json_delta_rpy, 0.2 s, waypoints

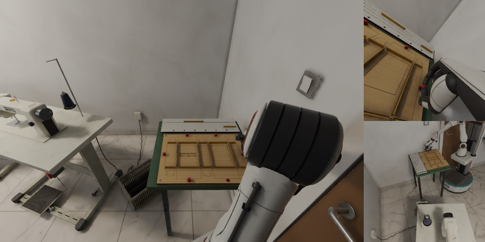R 421 -425 831, 0 0 -100, 84 -54 0, 0, tips 23 52 154, 27 81 156, 9 64 90, -14 61 80, -31 59 72. Base. Head -23 36. Camera 21 121 1473, 75 -31 -59, -39 -92 0

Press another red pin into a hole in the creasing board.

{"arm": {"position": {"x": 0.1, "y": 1.7, "z": -3.7}, "thumb": {"thumb_x": 4.3, "thumb_y": 21.0, "thumb_z": -11.7}, "index": {"index_x": 3.0, "index_y": -20.7, "index_z": -12.6}, "middle": {"middle_x": 0.1, "middle_y": -0.2, "middle_z": 0.4}, "ring": {"ring_x": -0.2, "ring_y": -0.4, "ring_z": 0.3}, "little": {"little_x": 0.6, "little_y": -0.3, "little_z": 0.1}}, "base": {"forward": -0.1, "left": 0.0, "turn_left": 0.0}}
